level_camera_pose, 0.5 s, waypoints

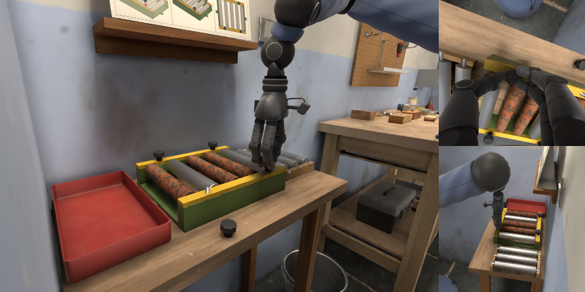R 135 197 567, 1 100 0, -61 0 -80, 19, tips 0 -24 175, 15 18 176, -15 17 176. Base. Camera 298, 1 27 96, 100 -2 0
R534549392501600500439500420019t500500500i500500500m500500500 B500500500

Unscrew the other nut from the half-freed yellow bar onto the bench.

R534549391501600500533500405004t500527489i500486495m500485495
